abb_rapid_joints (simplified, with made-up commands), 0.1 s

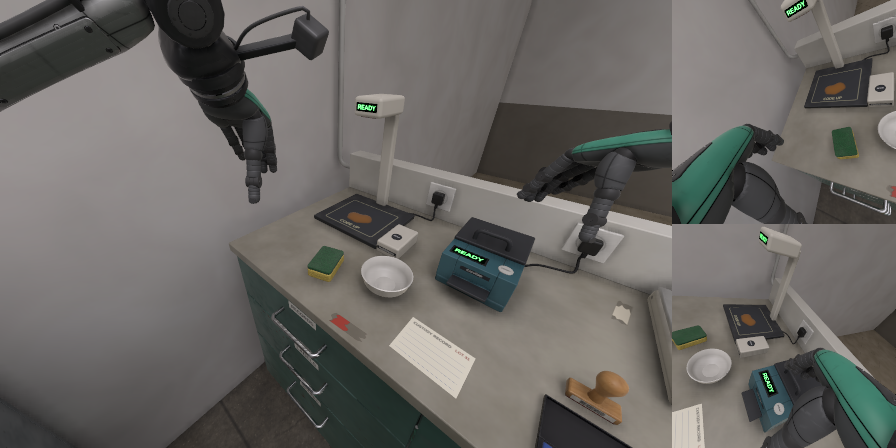R joints 34 100 -4 113 105 -65 29, 465 -347 269, 2 28 -96, 100 -1 2, 96, tips 15 -12 123, 21 106 124, 4 106 125, -13 107 122, -28 104 102. L joints 112 38 -72 102 73 -97 61, 524 91 301, 0 0 -100, -100 0 0, 96, tips 15 12 123, 21 -106 124, 4 -106 125, -13 -107 122, -28 -104 102. Torso joints 224. Camera 159 -5 445, 84 -4 -53, -5 -100 1
T_ROB_R: MoveAbsJ [34.3,100.4,-3.8,112.8,105.2,-65.4,28.9], v10, fine, tool0;
T_ROB_R: g_MoveTo 96.0;
T_ROB_R: Set_thumb [14.9,-12.0,123.1];
T_ROB_R: Set_index [21.1,105.6,124.2];
T_ROB_R: Set_middle [3.9,106.3,125.3];
T_ROB_R: Set_ring [-12.6,106.7,121.6];
T_ROB_R: Set_little [-28.2,104.3,102.2];
T_ROB_L: MoveAbsJ [112.5,37.6,-71.7,102.2,73.0,-97.3,60.7], v10, fine, tool0;
T_ROB_L: g_MoveTo 96.0;
T_ROB_L: Set_thumb [15.1,12.0,123.1];
T_ROB_L: Set_index [21.1,-105.7,124.2];
T_ROB_L: Set_middle [4.0,-106.2,125.3];
T_ROB_L: Set_ring [-12.5,-106.9,121.5];
T_ROB_L: Set_little [-28.1,-104.4,102.2];
Set_torso [223.6];

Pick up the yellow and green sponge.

T_ROB_R: MoveAbsJ [43.8,93.3,-14.4,109.6,107.1,-65.4,22.2], v500, fine, tool0;
T_ROB_L: MoveAbsJ [112.4,37.6,-71.8,102.1,73.0,-97.2,60.6], v10, fine, tool0;
